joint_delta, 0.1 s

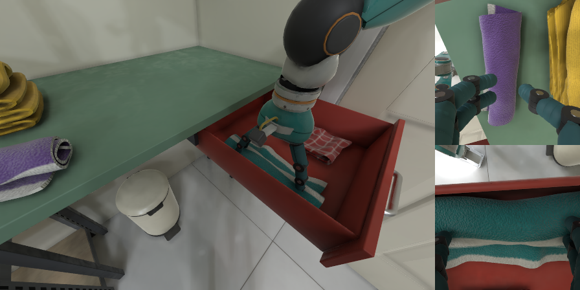R joints 82 60 -102 119 71 -60 56, 345 -196 781, 0 0 -100, 90 43 0, 126, tips 0 -75 146, 12 74 147, -12 74 147. L joints 119 89 -112 127 99 -68 -116, 374 297 998, 10 2 -100, 98 15 10, 25, tips 0 22 145, 12 -20 146, -12 -20 147. Torso joints 483. Base. Head -18 45. Camera 186 -25 1041, 67 -22 -71, -31 -95 0

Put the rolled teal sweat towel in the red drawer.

R499505500497503502491500t500501500i500500500m500500500 L500500500500500500500499t500499500i500500500m500499500 B500500500
